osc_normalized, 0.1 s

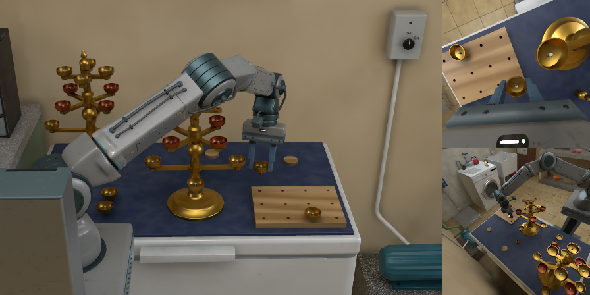R 474 -452 110, -20 7 -98, 28 96 1, 41. Base. Camera -1047 -278 1019, 87 -4 -49, -4 -100 1

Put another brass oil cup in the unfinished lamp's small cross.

[-0.008, 0.010, 0.144, -0.002, -0.002, -0.014, 0.43, 0.000, 0.000, 0.000]
